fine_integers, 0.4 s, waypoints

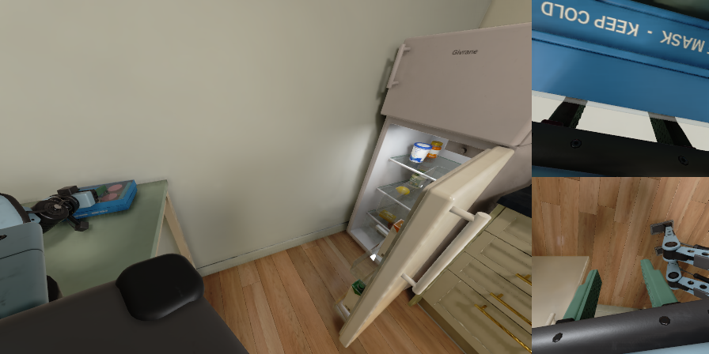R 315 -424 447, 0 11 -99, -100 7 1, 50. L 151 907 403, 49 83 -25, -86 51 1, 69. Base. Head 41 32. Camera 182 61 799, 64 56 -53, 66 -75 0
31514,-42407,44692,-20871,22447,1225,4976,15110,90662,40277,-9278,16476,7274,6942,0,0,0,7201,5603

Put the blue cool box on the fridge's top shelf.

31504,-42529,44660,-20863,22437,1234,4976,16075,87873,45148,-10145,15909,8065,5956,13,11,-1,7213,5601
